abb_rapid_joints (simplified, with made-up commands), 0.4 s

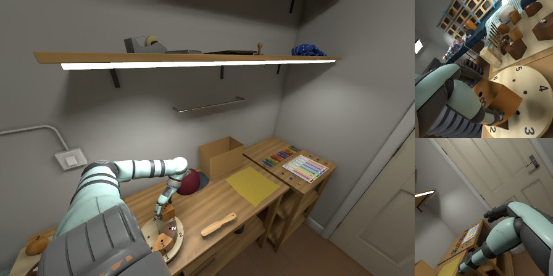R joints -33 25 9 127 120 -29 11, 319 -272 1076, 49 87 -2, 87 -49 6, 81, tips 13 -10 103, 18 89 104, 3 90 105. L joints 0 79 -23 96 151 -138 -97, 186 484 959, -14 -5 -99, 93 34 -15, 51, tips 13 -7 104, 18 -70 105, 3 -71 105. Torso joints 379. Base. Head 46 28. Camera 63 68 1538, 60 64 -48, 72 -69 -1
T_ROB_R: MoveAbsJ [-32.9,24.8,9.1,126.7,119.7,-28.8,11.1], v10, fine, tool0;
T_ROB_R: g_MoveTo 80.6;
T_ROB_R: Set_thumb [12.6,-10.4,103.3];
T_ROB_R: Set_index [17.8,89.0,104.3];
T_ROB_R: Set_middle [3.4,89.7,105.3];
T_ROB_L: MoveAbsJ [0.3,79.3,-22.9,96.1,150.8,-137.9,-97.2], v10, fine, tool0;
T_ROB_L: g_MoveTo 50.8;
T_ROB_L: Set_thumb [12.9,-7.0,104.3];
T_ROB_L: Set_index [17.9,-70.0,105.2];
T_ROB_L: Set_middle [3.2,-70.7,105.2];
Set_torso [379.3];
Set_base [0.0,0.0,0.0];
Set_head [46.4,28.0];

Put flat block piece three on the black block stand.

T_ROB_R: Set_thumb [12.6,-10.3,103.3];
T_ROB_L: MoveAbsJ [-1.5,74.9,-21.4,93.8,145.3,-136.7,-99.7], v80, fine, tool0;
T_ROB_L: g_MoveTo 36.1;
T_ROB_L: Set_thumb [13.8,-23.8,102.6];
T_ROB_L: Set_index [17.6,-58.7,104.2];
T_ROB_L: Set_middle [3.3,-64.3,104.4];
Set_head [46.3,28.0];
